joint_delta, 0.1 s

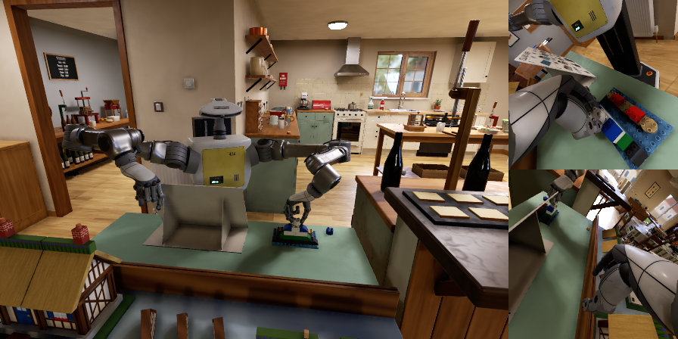R joints 126 112 -107 133 115 -58 -2, 463 -358 259, -2 -1 -100, 71 70 -2, 34, tips 13 16 134, 16 86 135, 7 47 80, -11 43 71. L joints 77 65 -66 110 132 -83 -76, 515 191 113, 0 0 -100, 71 70 0, 24, tips 15 -31 134, 25 -71 135, 7 -71 135, -11 -47 60. Torso joints 544. Base. Camera 1336 -342 637, -88 37 -30, 38 92 0

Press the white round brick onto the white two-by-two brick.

Rt500500500i500501500m500500500r500500500 L499499500499500500500485t500478493i499512497m500511496r500501500 B500500500
